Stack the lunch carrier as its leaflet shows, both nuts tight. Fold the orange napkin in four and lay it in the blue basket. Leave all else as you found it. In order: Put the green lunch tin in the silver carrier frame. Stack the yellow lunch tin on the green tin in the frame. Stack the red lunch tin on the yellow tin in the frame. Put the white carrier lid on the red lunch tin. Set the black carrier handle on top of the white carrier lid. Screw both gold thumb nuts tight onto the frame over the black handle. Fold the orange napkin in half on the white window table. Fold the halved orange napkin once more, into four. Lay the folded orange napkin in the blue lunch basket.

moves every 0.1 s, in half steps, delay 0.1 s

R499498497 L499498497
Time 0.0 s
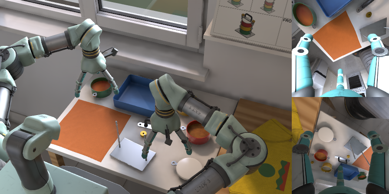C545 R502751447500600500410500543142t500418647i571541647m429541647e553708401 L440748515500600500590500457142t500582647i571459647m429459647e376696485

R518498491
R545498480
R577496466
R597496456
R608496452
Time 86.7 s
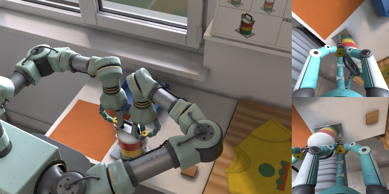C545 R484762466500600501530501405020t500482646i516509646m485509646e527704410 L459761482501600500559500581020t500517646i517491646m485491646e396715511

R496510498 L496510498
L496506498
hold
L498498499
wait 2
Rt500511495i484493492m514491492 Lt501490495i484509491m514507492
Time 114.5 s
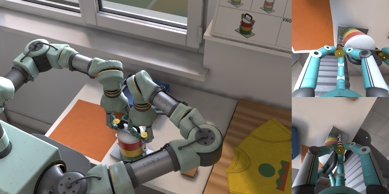C545 R484764466500600500447499415020t500482646i516509646m486509646e527710411 L459764482499600500600501506019t500516646i516488647m485494646e395708511

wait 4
R498496499500488500500t500505499i494497498m504496498 L497496501501486498500t500494498i491507496m510503496
R498496499500470500500t500499500i499500500m501500500 L497496501501468498500t500499500i499500500m501500500
R498496499500434500500t500498500i501501500m499501500 L497496501500432500500t500501500i501499500m499499500
R498496499500400500500t500497499i502501499m498502499 L497498501500398500500t500503500i502498500m498499500
R498496499500378500500m499501499 L497498501500376500500t500503499i502498499m497499499e504536502
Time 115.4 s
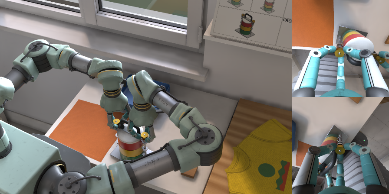C545 R484764466500600499471499404024t500480647i517510647m484510646e527708410 L459764482500600500595500533022t500518646i518488647m484492647e396710511

R496496498500378500500 L498498499500378500500
R496498498500414500500i501500500 L496498498500414500500
Rt500501500
R498498499500488500500t500500501m499501501
L498498499m499503500
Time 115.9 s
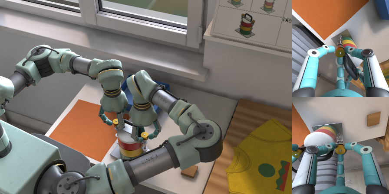C545 R484764466500600499537499407026t500478646i518511646m483511646e526704410 L459764482500600500553500585027t500520645i519486647m482490646e396715511

hold
Rt500503500i498499501m503498500 Lt500498501i498504500m502502501
R496498498500502500500t500505500m504497500 Li497504500m503502501
R496498498500506500500t500505500i497498501m504497500 L498498499500504500500t500497501i497504500m504502500
R496498498500522500500t500499500i498499500m502498500 L498498499500522500500t500502500i496503500m505504500
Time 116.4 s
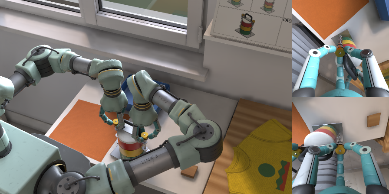C545 R484763466500600499536499407022t500481647i517510647m484510647e526704410 L459763482500600500554500584023t500519647i518489647m485490647e396715511

R496498498500544500500t500504498i494496497m506496497 L498498499500544500500t500498499i497502498m503503498
R498498499500574500500t500509495i488493493m511493493 L498498499501574498500t500493496i491506495m508506495
R498498499501598498500t500510496 L497498501501598498500t500488495i486509492m514508491
R497496501501614498500i489495495m509493495 L497498501500614500500t500487495i484511491m516509491e496480500
R498496499499612497500i490495495 L497496501500612500500t500488495i485512491
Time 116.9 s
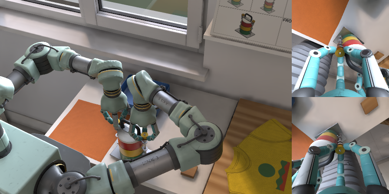C545 R484764466500600500479500402020t500481646i516509646m486510646e527708410 L459764482500600500592500540019t500517646i515488646m486492646e396710511

R498496499500578500500t500509496 L500496500500578500500m516508491
Rm509492495 Li487513492
R498496499500510500500 L500496500
hold
hold
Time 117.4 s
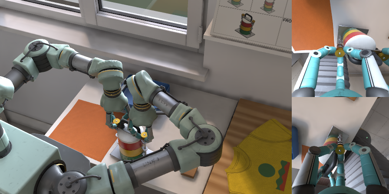C545 R484764466500600500447500415020t500482646i515509646m486509646e527710411 L459764482499600500600501507019t500517646i515488646m486492646e396708511

R498496499500488500500t500507497i493495496m507494496 L498496499501488498500t500492496i489510494m512507493
R498496499500470500500t500502499i498498499m502498499 L498496499501468498500t500497499i496503498m504502498
R498496499500432500500t500499500i501500500m499500500 L498496499500432500500t500501500i500499500m499500500
R498496499500398500500t500498500i502501500m499501500 L500498500498398499500t500502500i501499500m498499500
R498498499500376500500t500498500i503501500m499502500 L498498499500376500500t500503500i502498500m498499500
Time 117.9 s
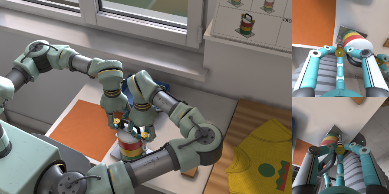C545 R484764466500600499471499404023t500480646i516510646m484509647e527709411 L459764482500600500594500533022t500518646i517488647m485490647e396709511

R496498498500378500500 L498498499500378500500
R496498498500416500500t500499500i501500500 L496496498500416500500t500501500i500499499
R496496498500458500500 L496498498500458500500m498499500
Rm499501500 L496498498i499501500m497499500
hold
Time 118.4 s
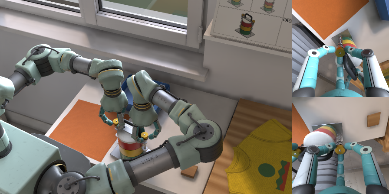C545 R484764466500600499538499407026t500478647i518511646m483511647e526704410 L459764482500600500553500585026t500521646i518486646m483489646e396714511

Rm499500500 Lm497500500
Rt500504500i497498500m503497500 Lt500497500i499504500m502502500
R498498499500502500500t500505500m504496500 L498498499501502498500t500496500i497505500
R498498499500506500500t500505500i497498500 L498498499501506498500t500501500
R496498498500522500500t500501500i500499500m501499500 L498498499500522500500i501501500m503503500e500506500
R496498498500544500500t500506497i494496497m507496496 L498498499500544500500
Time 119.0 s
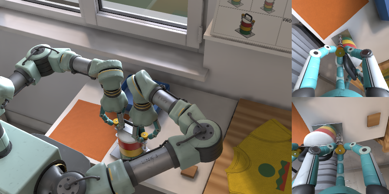C545 R484764466500600499535499406022t500481647i517510647m484510647e527705410 L459764482500600500555500584024t500520647i517489647m484490646e396714511

R498498499500574500500t500510494i487493493m513492492 L498498499500574500500m503502500
R498498499501598498500t500514493i483491490m516489490 L498496499500598500500m504502500
R498496499501614498500t500513494i484492491m514490491 L496496500500612500500i499502499m499500500
R498496499501612498500i485492492 L496498500500610500500t500496499i492505497m506503497
R498496499500578500500 L496498500500578500500t500491496i486508493m513506493
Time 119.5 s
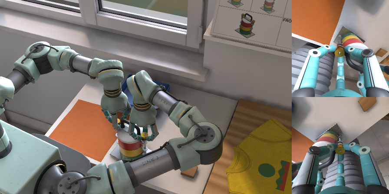C545 R484764466500600500470500405019t500482646i515509645m486509646e527709411 L459764482500600500595500532024t500521646i519489647m485493647e395709511

Lt500488495i483511491m518508490
hold
hold
hold
R498496499500488500500t500506497i493495496m507494496 L500496500501488498500t500496498i492505496m509503496
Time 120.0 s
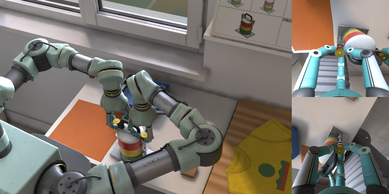C545 R484764466500600500447499415019t500482646i514509645m486509646e527710411 L459764482499600500600501507019t500517645i517490646m485495646e395708511

R498496499500470500500t500501500i499500500m501500500 L500496500501470498500t500501500i499500500m501500500
R498496499500434500500t500498500i501501500m499501500 L498496499501434498500t500502500i501499500m499499500e501526503
R498496499500400500500t500497500i502501500m498502500 L498498499500398500500t500503500i501499500m498500500
R496498498500376500500 L496498498500376500500t500502500
R496496498500378500500 L496498498500378500500
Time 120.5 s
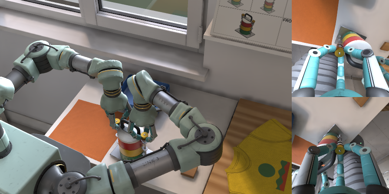C545 R485764466500600499490499401025t500479646i516511646m483511646e527707410 L459764482500600500586500551024t500520645i519489647m484493647e396712511

R496498498500414500500 L496498498500416500500
Ri501500500m499501500 L496498498500458500500t500498500m500501499
R498498499500488500500i502500500m499500500
hold
Lm498503500
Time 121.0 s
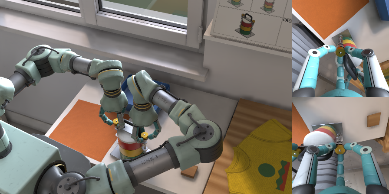C545 R485764466500600499538499407027t500478646i518511646m482511646e527705410 L459763482500600500553500585024t500520645i519488647m485491646e396714511

Rt500503500i498498501m503498500 Lt500502501i496503500m502502501
R496496498500502500500t500504500m504497500 L498498499500502500500
R496498498500506500500t500504500i497498500 L498500499500506500500t500502501i496503500m503502501
R496498498500522500500t500499500i496498500m504497500 L497500501500522500500t500498500i497502499m502501499
R498498499500544500500t500503499i496498499m503498499 L497500501500542500500t500493497i491505495m508505495
R497498501501574498500t500508496i490495495m509494495 L497498501500574500500t500488495i485509491m514508491
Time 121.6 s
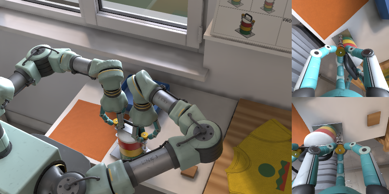C545 R484764466499600499530500405022t500479647i516509647m485509647e527705410 L459764482500600500560500580022t500521646i517490647m486492647e396713511

R497498501501598498500t500511496i489494494m510493494 L497498501500598500500t500488494i484511490m516508490
R497498501501612498500m510492494 L500496500499614497500t500489495i485511491m516507491e496478500
R498496499500612500500 L500496500499612497500
R498498499500578500500t500509496 L500496500501578498500t500490496
R498498499500538500500i491493495 L501496498500538500500i486511491
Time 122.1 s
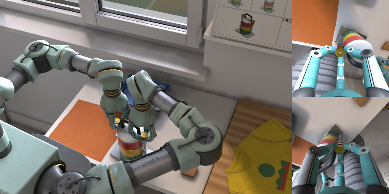C545 R484764466500600500455500411019t500481646i515509646m486510646e527710410 L459764482500600500599500516019t500518645i515489646m486493646e395708511

L501496498500512500500
Rt500509496i490493494m510491494
R498496499i491493495m509491494 L499496497
R498496499498498499500t500507497i493495496m507493496 L499496497501498498500t500493497i488509494m512505494
R498496499500488500500t500502499i498498499m502498499 L499496497501486498500t500498499i496503498m504502498
